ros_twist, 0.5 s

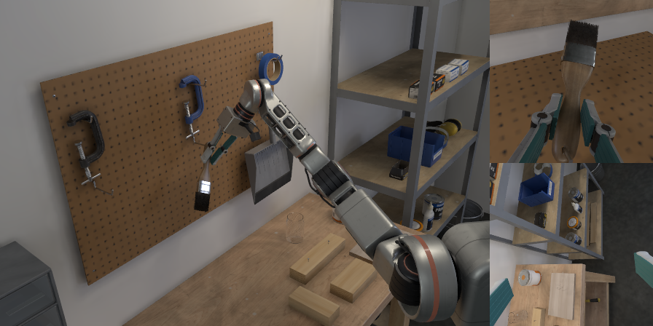R 426 -288 651, 68 0 -73, -45 -78 -42, 144. L 546 769 516, 7 60 -80, -48 72 50, 26. Camera -839 732 1176, 89 -5 -44, -7 -100 -4

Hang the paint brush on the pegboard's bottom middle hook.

right_twist: {linear: {x: 0.000, y: 0.000, z: 0.000}, angular: {x: 0.00, y: 0.00, z: 0.00}}
right_gripper: {position: 0.144}
left_twist: {linear: {x: 0.018, y: -0.005, z: -0.015}, angular: {x: -0.17, y: -0.54, z: 0.12}}
left_gripper: {position: 0.000}
